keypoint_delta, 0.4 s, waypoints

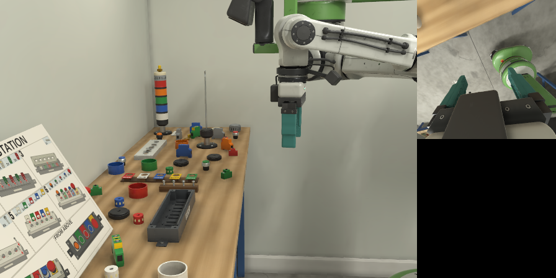R 179 228 954, 0 100 0, 30 0 95, 94. Base. Camera 459, -1 23 97, 100 3 0

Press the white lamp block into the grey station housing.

R500500500 B502599524
